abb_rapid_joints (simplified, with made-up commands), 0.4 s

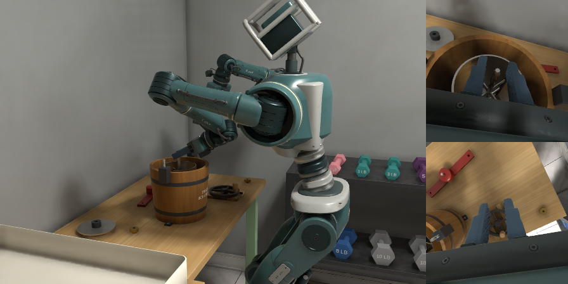R joints 98 71 -76 125 -93 97 71, 411 -298 332, 34 -5 -94, -30 -95 -6, 22. L joints 104 6 -122 131 -147 101 135, 418 31 226, 89 3 -46, 4 -100 0, 29. Torso joints 363. Base. Camera -225 1429 634, 33 -91 -23, -94 -34 -1
T_ROB_R: MoveAbsJ [98.3,71.2,-76.2,125.4,-93.0,96.8,71.2], v10, fine, tool0;
T_ROB_R: g_MoveTo 21.6;
T_ROB_L: MoveAbsJ [104.5,6.4,-122.2,130.8,-146.8,100.5,135.4], v10, fine, tool0;
T_ROB_L: g_MoveTo 28.8;
Set_torso [362.8];
Set_base [0.0,0.0,0.0];

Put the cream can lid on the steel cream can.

T_ROB_R: MoveAbsJ [98.2,71.2,-76.2,125.4,-93.1,96.7,71.2], v10, fine, tool0;
T_ROB_L: MoveAbsJ [113.5,23.4,-118.8,131.2,-138.3,84.0,120.5], v200, fine, tool0;
T_ROB_L: g_MoveTo 55.2;
Set_torso [363.7];
